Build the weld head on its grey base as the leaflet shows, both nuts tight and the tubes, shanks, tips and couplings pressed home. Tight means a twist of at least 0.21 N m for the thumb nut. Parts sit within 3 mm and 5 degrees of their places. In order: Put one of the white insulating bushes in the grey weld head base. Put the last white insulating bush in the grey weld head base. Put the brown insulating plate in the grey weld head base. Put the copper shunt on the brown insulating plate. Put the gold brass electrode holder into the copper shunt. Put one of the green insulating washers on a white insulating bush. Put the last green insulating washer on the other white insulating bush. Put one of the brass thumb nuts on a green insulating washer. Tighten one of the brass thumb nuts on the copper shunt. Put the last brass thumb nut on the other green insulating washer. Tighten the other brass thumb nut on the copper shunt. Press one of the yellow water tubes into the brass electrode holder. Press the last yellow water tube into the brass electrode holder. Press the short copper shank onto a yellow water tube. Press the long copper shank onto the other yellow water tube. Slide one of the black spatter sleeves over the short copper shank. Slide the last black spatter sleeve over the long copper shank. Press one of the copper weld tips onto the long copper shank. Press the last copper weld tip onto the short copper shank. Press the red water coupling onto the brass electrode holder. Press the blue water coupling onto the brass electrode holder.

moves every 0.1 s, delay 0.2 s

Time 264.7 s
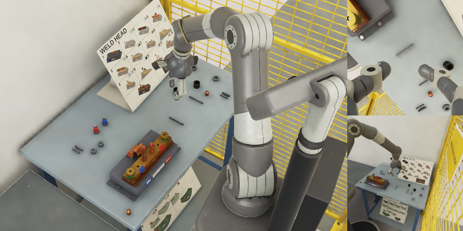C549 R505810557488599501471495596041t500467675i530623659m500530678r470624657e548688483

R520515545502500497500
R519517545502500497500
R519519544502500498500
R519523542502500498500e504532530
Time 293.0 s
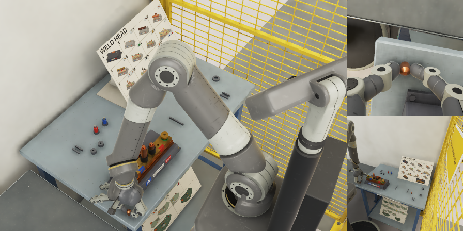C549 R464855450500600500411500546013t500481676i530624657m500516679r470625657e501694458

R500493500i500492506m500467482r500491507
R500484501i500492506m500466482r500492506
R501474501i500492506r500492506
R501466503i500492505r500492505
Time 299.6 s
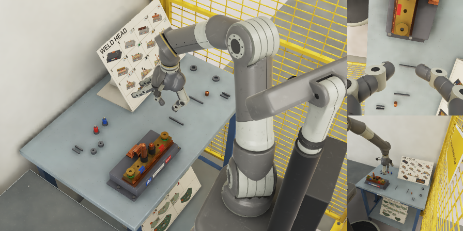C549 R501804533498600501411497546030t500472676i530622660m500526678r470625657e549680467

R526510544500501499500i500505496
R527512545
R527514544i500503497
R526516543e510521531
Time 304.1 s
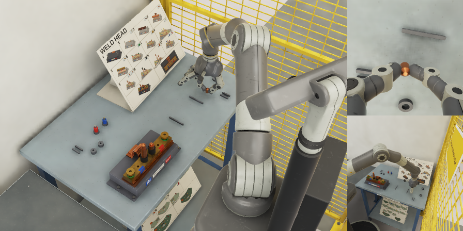C549 R537846592500600501412500547009t500483675i530610668m500515677r470609669e558719513

R482462470i500492505r500492505
R480467465
R477471462499500501500
R476475460
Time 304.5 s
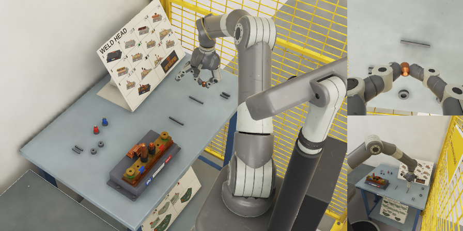C549 R530829581499600501412499547009t500483675i530601674m500515677r470600674e557703501

R476479458500500501500
R474483457
R474486456
R474488456499500501500
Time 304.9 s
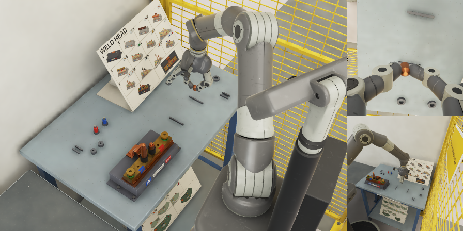C549 R519819563498600502412497547009t500483675i530599675m500515677r470598676e554690486

R474490455
R474492455500499501500
R474495455
R473498455499500501500
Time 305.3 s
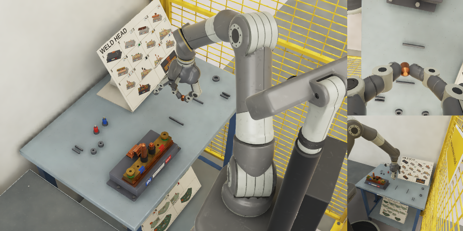C549 R508814543497600502412496547009t500483675i530598675m500515677r470598676e550682473

R473500455e496492480
R474501455500500501500
R474504455
R474507456500500501500
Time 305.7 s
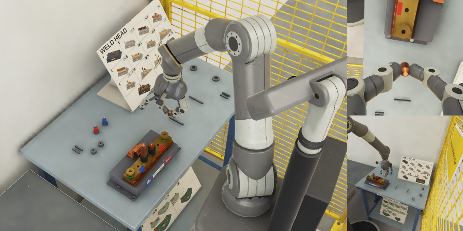C549 R495813522496600503412495547009t500483675i530598675m500515677r470598676e547678463

R478510463
R483512471
R490515483499500501500
R496515494
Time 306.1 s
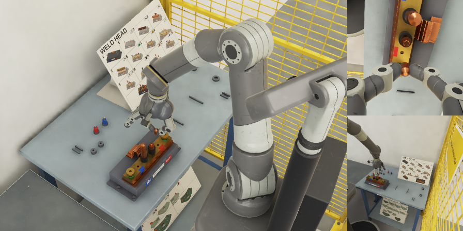C549 R485816504495600504412494546009t500483675i530598675m500515677r470598676e542677459

R500509499
hold
hold
hold
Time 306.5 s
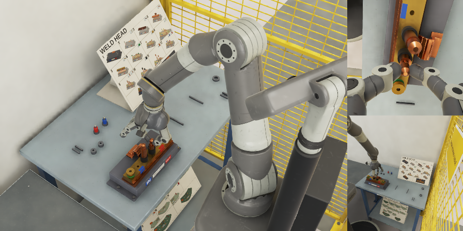C549 R483822501494600503412494547009t500483675i530598675m500515677r470598676e541679461

hold
R499500501
R498501501
R498501501
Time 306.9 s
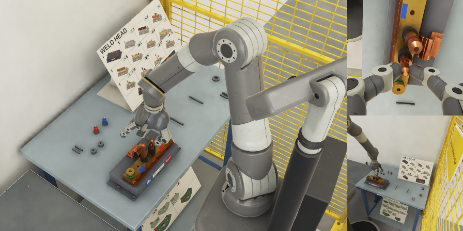C549 R483821501494600503412493547009t500483675i530598675m500515677r470598676e541679461

R499501500
R500503499
R500505500
R500505500
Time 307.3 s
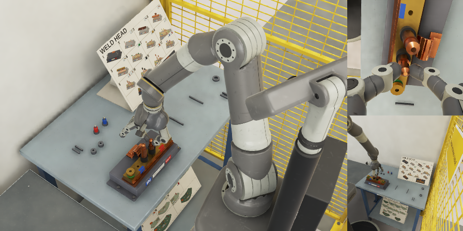C549 R482822502494600503412493547009t500483675i530598675m500515677r470598676e540679462

R500505500
R500506500
R500508500
R500509500
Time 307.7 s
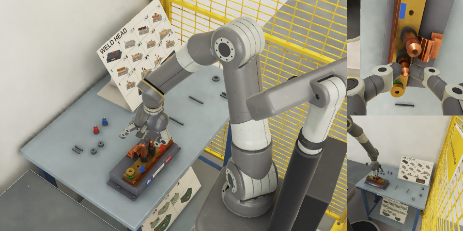C549 R482824502494600503412493547009t500483675i530598675m500515677r470598676e539680464

R500509500
R500507500
hold
R500504500
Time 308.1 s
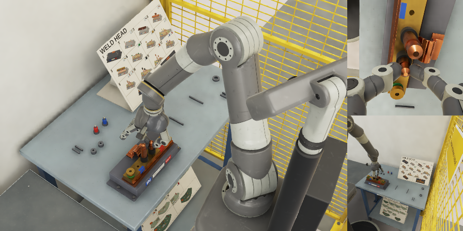C549 R482825502494600503412493547009t500483675i530598675m500515677r470598676e539680465

R500502500
R500500500
R500498500
R500498500
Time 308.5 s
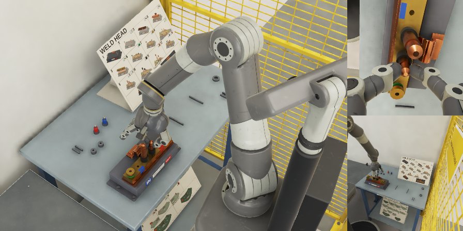C549 R482825502494600503412493547009t500483675i530598675m500515677r470598676e539680464

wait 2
Rt500512495m500480491
R500499500t500501500m500498500
Rt500499500m500501500
Rt500498500m500502500
R500499500t500497499m500503499
R500497500t500493500i500506497m500507500r500506497
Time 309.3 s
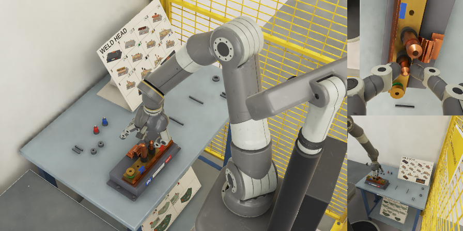C549 R482824502494600503412493547013t500481676i530598675m500517678r470598676e539680464

R500492499t500491500i500515491m500508500r500515491
R499486500t500493500i500515490r500519487
R495479503t500496500i500513491m500503500r500517488
R488475508i500512491r500512491
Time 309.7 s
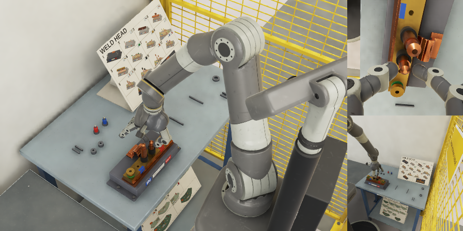C549 R482822502494600503412493547026t500474675i530607671m500524678r470607671e541678461

R475480517i500511491r500509493
R464487525i500508493
R458494529r500503497e483515531
R457498528e480519533
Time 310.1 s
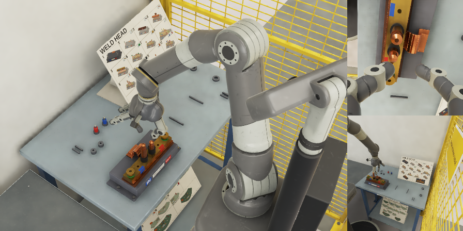C549 R474812507494600503412493547030t500472675i530621660m500525678r470622659e538680463

R458502528
R458506528501500501500r500503497
R458511528
R460515527
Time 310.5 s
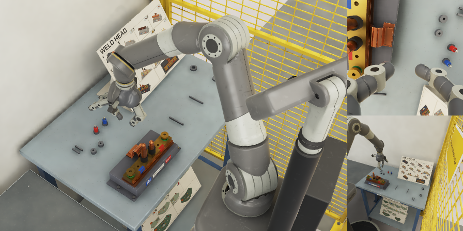C549 R455812520495600502412494547030t500472675i530624657m500525678r470621660e528689478

R461520526
R463524525
R467530522r500504496
R472535519
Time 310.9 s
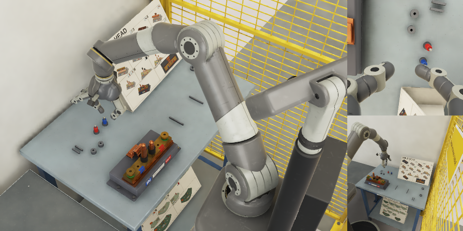C549 R437819532495600502412494547030t500472675i530624657m500525678r470622660e514704489

R480536514
R488533508
R494525504
R498517501
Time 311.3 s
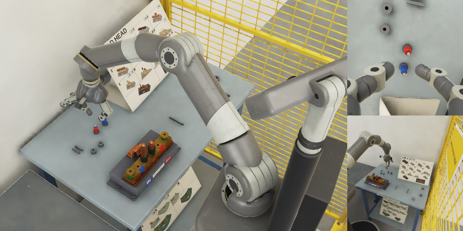C549 R426835540495600502412494547030t500472675i530624657m500525678r470622660e504719495

R500509500
hold
hold
hold
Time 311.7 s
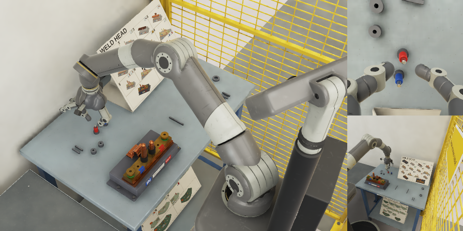C549 R425841540494600503412493547030t500472675i530624657m500525678r470622660e503721496

R500504500e503502504
R501508500500500501500e502504505
R501512500e500505503
R500514500
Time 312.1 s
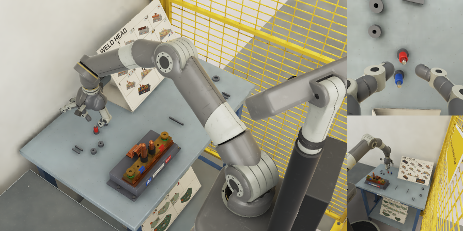C549 R425842540493600503412493547030t500472675i530624657m500525678r470622660e504722497

R500516500
R501516500
R500511500
R500506500
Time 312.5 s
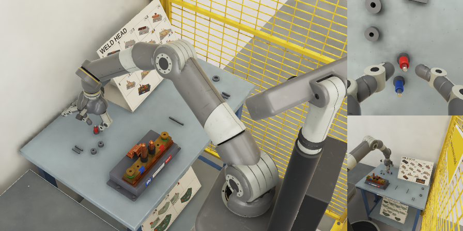C549 R426849540493600503412492547030t500472675i530624657m500525678r470622660e502726498

hold
hold
hold
Rt500504500m500495500r500503497
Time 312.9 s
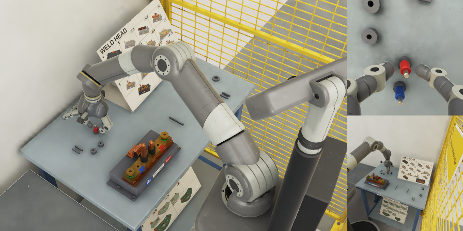C549 R426851540493600503412492547030t500472675i530624657m500525678r470622660e502727498

hold
Rm500495500
Rt500504501m500495500
Rt500504501m500495500
Rt500504500m500495500
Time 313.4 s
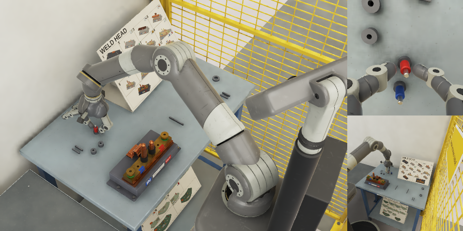C549 R426851540493600503412492547022t500476675i530624657m500521678r470621660e502727498

Rt500505500m500495500
Rt500505500m500495500
Rt500501500m500499500
Rt500508497i500497503m500486494r500502498
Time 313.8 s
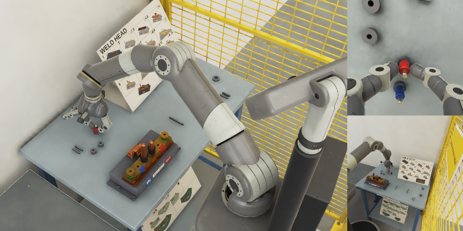C549 R426851540493600503412492547014t500479676i530624657m500516679r470621660e502727498

Rt500516492i500494505m500473486r500498501
Rt500523489i500493506m500465480r500495504
R500496500i500492506m500466481r500493505
R500489500i500492506m500466481r500495504
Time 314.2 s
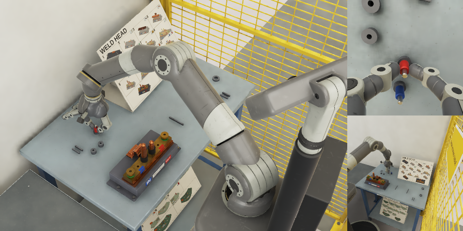C549 R426851540493600503412492547010t500481675i530621660m500514678r470617663e502727498

R502480499i500492506r500497502
R504472497i500492505r500499500
R511466494i500492505
R521464490i500492505r500501499
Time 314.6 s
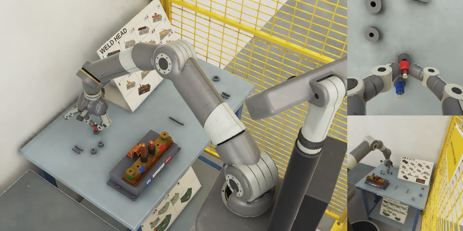C549 R426845540493600504412492546009t500482675i530612667m500514677r470608670e504721496

R530466485i500492505
R537471483i500492505
R540477481
R541482479e532469484
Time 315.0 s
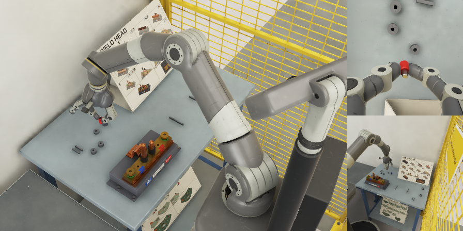C549 R437830535492600504412491546009t500482675i530602673m500514677r470603673e515705490

R543486478500500499500
R544490479
R544494478499500500500
R544498478
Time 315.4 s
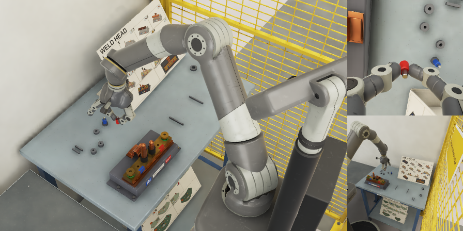C549 R456822525492600505412491546009t500482675i530598675m500514677r470603673e529691481

R545502478
R545505478
R540509480
R532513484
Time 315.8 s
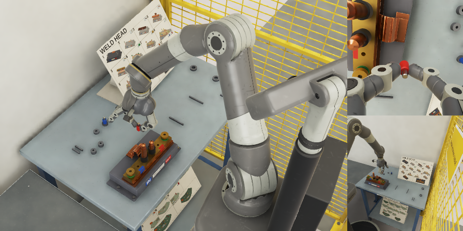C549 R476822515492600505412490546009t500482675i530598676m500514677r470603673e540683471

R522515490500500500500
R510515496
R502511499
R500505500
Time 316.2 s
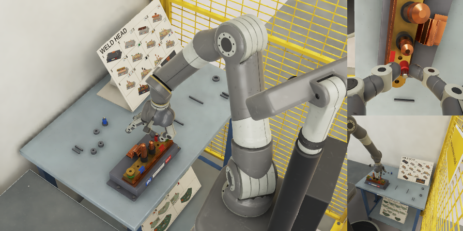C549 R488828509491600505412490546009t500482675i530598676m500514677r470603673e542681469

R500501500
hold
hold
R499500500500500498500
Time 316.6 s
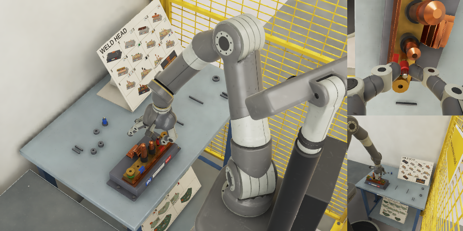C549 R488830509491600504412490546009t500482675i530598676m500514677r470603673e541682470

R498500501499500496500
R498501501499500496500
R500504500
R500505500
